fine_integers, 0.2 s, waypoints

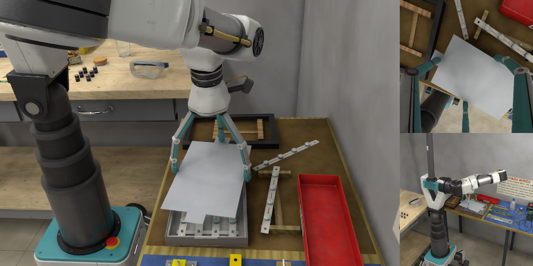R 423 -127 762, 1 11 -99, -15 -98 -11, 156, tips 0 -80 202, 76 40 200, -78 41 200. Camera 483 -774 1234, -12 84 -52, 99 9 -7
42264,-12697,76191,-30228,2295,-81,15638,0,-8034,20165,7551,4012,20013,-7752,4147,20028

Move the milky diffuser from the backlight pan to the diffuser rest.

44040,-7063,76320,-29521,7115,-352,14141,0,-8095,20172,6624,3865,20241,-6874,3938,20228
